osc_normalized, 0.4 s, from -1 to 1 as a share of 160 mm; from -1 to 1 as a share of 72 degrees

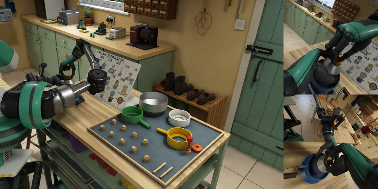R 558 -199 167, 0 -1 -100, -8 100 -1, 22, tips 14 27 124, 24 65 125, 6 64 124, -10 40 63, -21 39 57. L 557 -201 118, 8 -89 -45, -100 -9 1, 62, tips 15 -9 124, 24 -86 125, 6 -88 126, -11 -43 56, -22 -42 51. Base. Camera -787 -568 738, 89 -6 -45, -4 -100 5

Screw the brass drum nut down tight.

[0.003, -0.012, 0.009, -0.004, 0.003, -0.683, 0.86, 0.003, 0.016, -0.008, -0.003, -0.025, -0.008, 0.001, -0.017, -0.009, 0.001, 0.000, -0.025, 0.002, 0.004, -0.015, 0.000, 0.000, 0.000, 0.000, 0.000, 0.000, 0.01, 0.009, 0.000, -0.005, 0.000, 0.000, 0.000, 0.000, 0.000, 0.000, 0.000, 0.000, 0.000, 0.000, 0.000, 0.000, 0.000, 0.000, 0.000]
